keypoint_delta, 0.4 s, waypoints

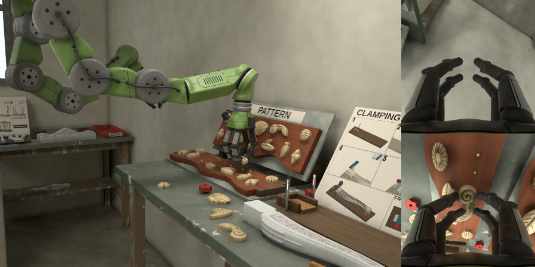R 133 290 1241, -2 100 0, 77 2 64, 29, tips 18 -23 146, 18 22 146, -18 17 146, -18 -14 145. L -182 166 1705, 45 80 40, -78 13 61, 19, tips 19 17 147, 18 -18 147, -18 -18 147, -18 17 147. Base. Camera 371, 0 17 99, 100 -2 0

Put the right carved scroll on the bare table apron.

R523511492515500509494499492t500515495i500482493m500481492r500513495 L500500500496501504503500498t500501500i500500500m500500500r500500500 B499500500
